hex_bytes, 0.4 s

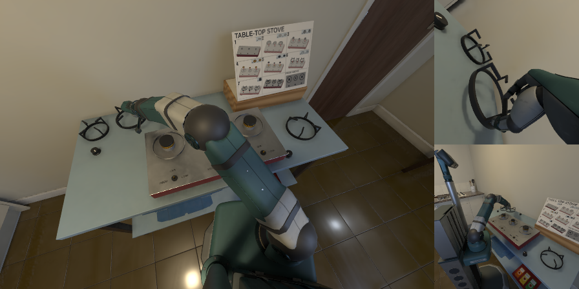R -397 563 542, -13 89 44, -88 -31 35, 26, tips 15 17 124, 15 74 125, 7 43 68. Base. Camera 657, 0 84 54, 100 0 0

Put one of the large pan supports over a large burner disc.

74273A48580D81C821E078008008008008008008008017E2800800800
